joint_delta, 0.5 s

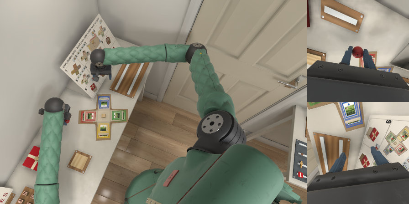R joints 39 58 -52 103 64 -88 -85, 714 -413 923, 0 0 -100, 85 53 0, 76. L joints 46 12 -62 87 45 -99 76, 748 -98 882, 0 0 -100, 28 -96 0, 32. Torso joints 849. Base. Camera 270 60 2076, 9 -39 -92, -87 -48 12

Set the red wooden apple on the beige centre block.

R501499500500500498501500 L450423477546439452697495 T499 B500500500
